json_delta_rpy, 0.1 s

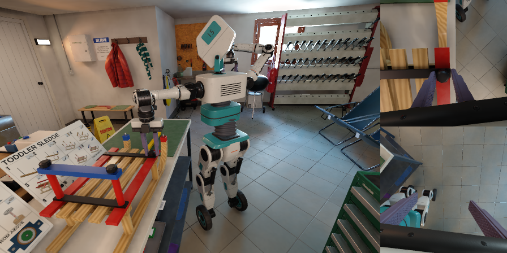R 321 -300 367, 0 0 -100, 0 -100 0, 128. L -244 601 175, 0 0 -100, -50 -87 0, 38. Base. Camera -947 746 602, 82 -41 -40, -46 -89 -4

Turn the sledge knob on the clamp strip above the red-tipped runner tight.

{"left": {"grip": 0.17}}
